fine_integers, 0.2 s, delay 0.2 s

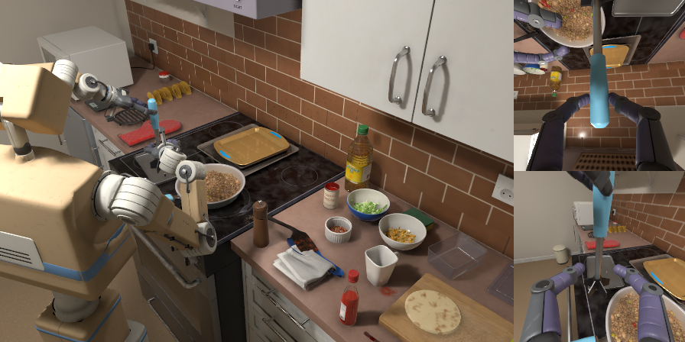R 504 -58 1175, 74 62 -25, 64 -77 0, 44, tips 0 -31 146, 0 30 147. L 553 -12 1277, 65 -51 -57, 61 79 0, 22, tips 0 19 145, 0 -19 145. Base. Camera -653 -816 1946, 78 28 -56, 31 -95 -3
50360,-5820,117507,-20654,-7439,-16022,4354,0,-3061,14608,0,2953,14669,55255,-1182,127698,7147,20825,-3758,2198,0,1940,14503,0,-1918,14545,0,0,0

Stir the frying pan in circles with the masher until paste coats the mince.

50324,-5920,117524,-20650,-7434,-16021,4404,0,-3089,14628,0,2985,14675,55210,-1274,127742,7151,20826,-3752,728,0,-989,13080,0,2452,11667,1560,2050,-802
